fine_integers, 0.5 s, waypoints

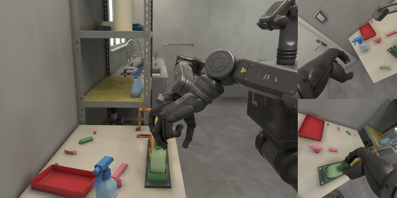R 467 54 197, 1 -1 -100, 72 -70 2, 13, tips 15 32 124, 23 60 125, 6 60 125, -10 42 56, -22 42 51. L 430 336 291, 0 0 -100, -100 0 0, 37, tips 14 -21 124, 23 -72 125, 7 -73 126, -10 -40 66, -21 -39 60. Base. Camera 484 918 564, 2 -96 -26, -100 -2 0
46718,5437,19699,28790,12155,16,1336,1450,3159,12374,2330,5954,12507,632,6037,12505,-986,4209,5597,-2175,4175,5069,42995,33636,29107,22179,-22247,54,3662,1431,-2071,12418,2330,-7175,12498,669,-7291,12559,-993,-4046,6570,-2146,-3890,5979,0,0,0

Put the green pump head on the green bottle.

46714,5597,21802,27480,14870,-34,2139,1431,2748,12400,2319,6409,12530,638,6395,12539,-998,4229,5585,-2105,4090,5132,43003,33666,29081,22179,-22240,44,3662,1398,-2041,12420,2328,-7181,12495,667,-7208,12556,-998,-4024,6563,-2123,-3899,5978,4,-25,-2
